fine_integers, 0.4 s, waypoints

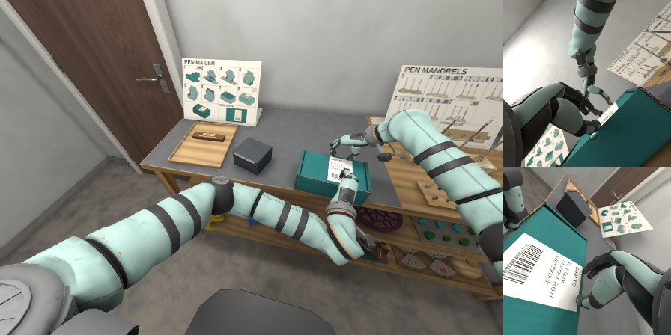R 636 -170 928, 10 -1 -100, 46 89 4, 36, tips 4 17 103, 18 64 105, 3 65 105. L 503 -158 942, 79 -9 -61, -60 11 -79, 21, tips 12 -22 105, 18 -56 105, 3 -56 105. Base. Camera 145 20 1353, 65 19 -74, 24 -97 -3
63597,-17020,92765,7225,29596,207,3554,392,1656,10322,1850,6409,10540,317,6531,10488,50323,-15823,94171,-15447,18031,-8564,2133,1242,-2197,10455,1781,-5578,10521,315,-5601,10503,0,0,0

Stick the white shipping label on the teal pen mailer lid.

63138,-17317,92704,7268,29657,-63,4158,1855,1153,10494,1773,6605,10616,320,6551,10493,48807,-13885,90645,-15629,17544,-9036,2148,1246,-2200,10459,1779,-5585,10520,317,-5620,10510,-6,1,-1
